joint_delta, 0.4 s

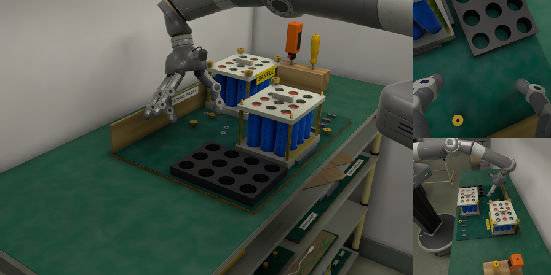R joints -34 80 -40 40 9 118 -124, 643 280 100, -45 4 -89, -1 100 5, 116, tips 0 -73 176, 30 125 157, 0 66 178, -30 124 157. Torso joints 837. Base. Camera -393 843 623, 77 -45 -45, -50 -87 2

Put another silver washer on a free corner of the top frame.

R424413443739647291586472t500513500i500500500m500481500r500500500 B500500500
